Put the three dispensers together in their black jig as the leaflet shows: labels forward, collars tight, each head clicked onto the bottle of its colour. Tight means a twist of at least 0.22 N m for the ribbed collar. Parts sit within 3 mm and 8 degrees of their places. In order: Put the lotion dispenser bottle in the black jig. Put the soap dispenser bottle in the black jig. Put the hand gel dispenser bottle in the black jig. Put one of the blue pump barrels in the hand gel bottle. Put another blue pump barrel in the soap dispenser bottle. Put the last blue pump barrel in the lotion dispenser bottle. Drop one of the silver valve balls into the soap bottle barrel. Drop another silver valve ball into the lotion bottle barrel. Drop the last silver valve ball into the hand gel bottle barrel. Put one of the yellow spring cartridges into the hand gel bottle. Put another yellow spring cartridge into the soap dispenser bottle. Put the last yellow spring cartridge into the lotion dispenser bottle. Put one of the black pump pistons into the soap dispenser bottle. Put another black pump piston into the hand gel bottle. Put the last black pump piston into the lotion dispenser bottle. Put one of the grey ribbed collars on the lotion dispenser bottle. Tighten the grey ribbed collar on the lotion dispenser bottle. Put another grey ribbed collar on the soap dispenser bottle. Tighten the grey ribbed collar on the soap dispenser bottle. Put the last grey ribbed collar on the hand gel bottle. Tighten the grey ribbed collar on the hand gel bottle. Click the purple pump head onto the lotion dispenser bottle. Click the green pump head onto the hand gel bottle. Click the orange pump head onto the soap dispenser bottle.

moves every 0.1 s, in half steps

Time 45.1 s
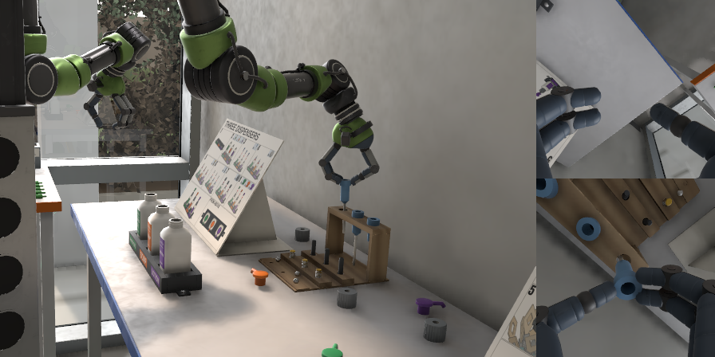C512 R545567594494600502403493525016t500483628i512518631m488516631e476509530 L397553657500600500410500544045t500532630i512469631m488469631e373518576

R487380496500498500500
R466384496497496497500
R438398494497492494500
R412410492496488493500
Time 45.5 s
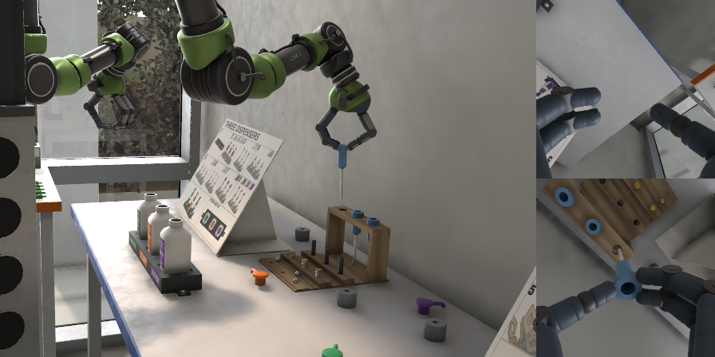C512 R540548593495600501403495523016t500483628i512518630m488516631e474510529 L397553657500600500410500544045t500532630i512469631m488469631e373518576

R395422489496484493500
R379434489497482494500
R371448489497480494500
R365460492497480497500
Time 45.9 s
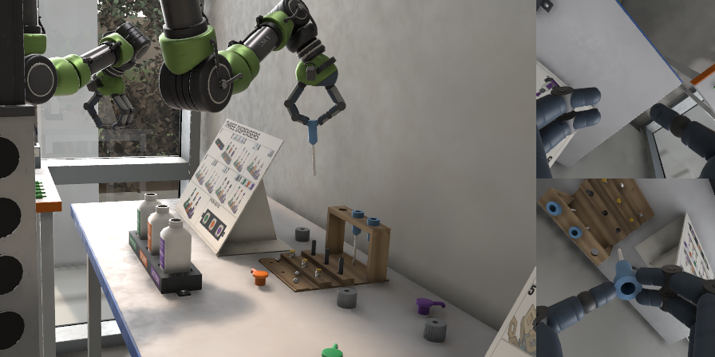C512 R521536592500600500401500514016t500483628i512518630m488516631e465513525 L397553657500600500410500544045t500532630i512469631m488469631e373518576

R364472493499478499500
R361482496499476501500
R360492498499476501500
R359500502499474501500
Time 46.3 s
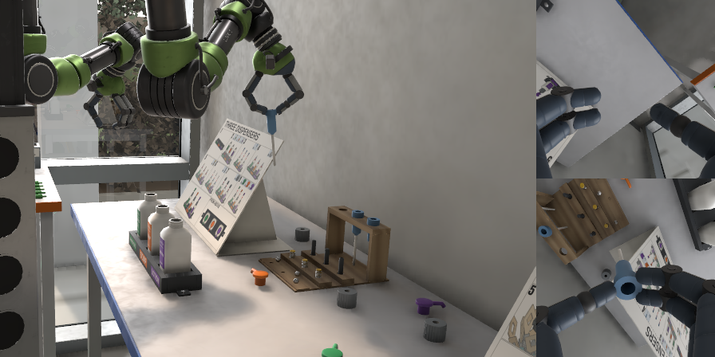C512 R498532591501600499400501500016t500483628i512518630m488516631e457516519 L397553658500600500410500544045t500532630i512469631m488469631e373518576

R360506503500474500500
R362514508501474501500t500506498i500492497m500493496
R362522508500474503500
R362526510500474503500
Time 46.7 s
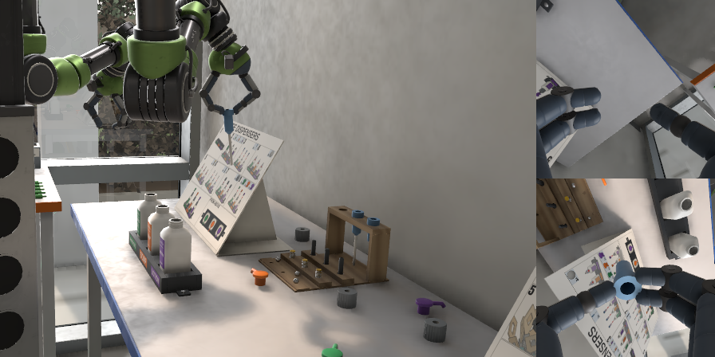C512 R475534593501600499401501485017t500483629i512517631m488516631e451517514 L397553658500600500410500544045t500532630i512469631m488469631e373518576

R365532510502474504500
R369536512500476506500
R374538511499478507500
R383540511499480507500
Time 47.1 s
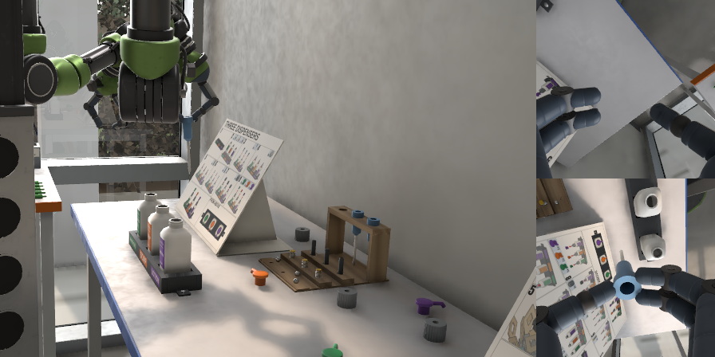C512 R452539595500600499404499471017t500483629i512517631m488516631e448517512 L397553658500600500410500544045t500532630i512469631m488469631e373518576

R398540509499482510500
R415538509499486510500
R441536505499490510500
R466532501
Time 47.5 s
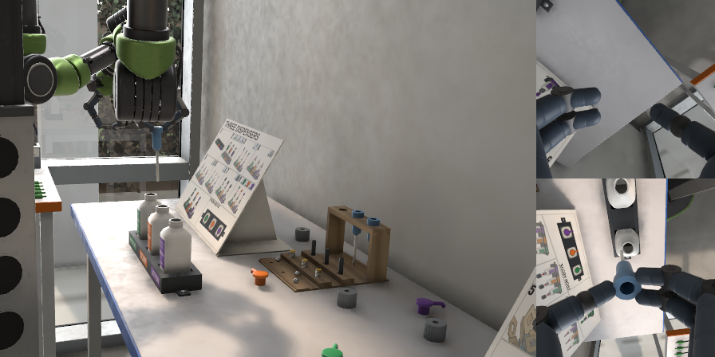C512 R437546597495600497407495463017t500483629i512517631m488516631e446517513 L397553658500600500410500544045t500532630i512469631m488469631e373518576

R486524498
hold
hold
R500500497
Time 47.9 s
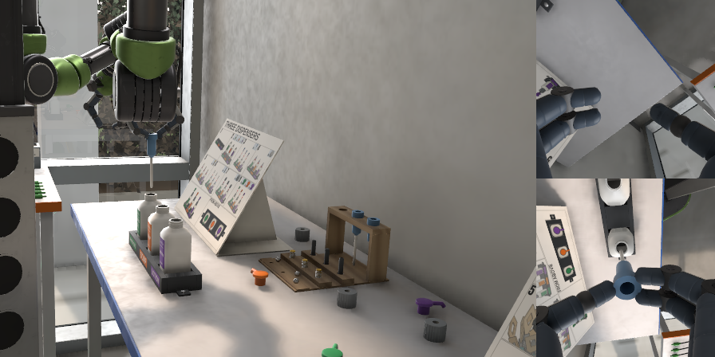C512 R435549597494600497408493462017t500483629i512517631m488516631e446517512 L397553658500600500410500544045t500532630i512469631m488469631e373518576

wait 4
R501500496
hold
hold
R500498497
hold
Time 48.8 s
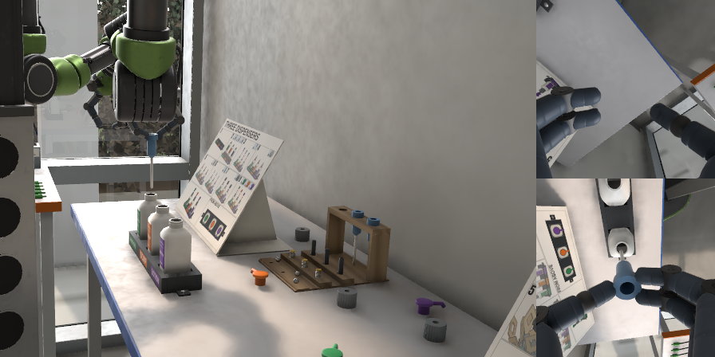C512 R435549597494600497408493462017t500483629i512517631m488516631e446517512 L397553658500600500410500544045t500532630i512469631m488469631e373518576

hold
R500512497499500501500
R498526496
R498548496
R500562497
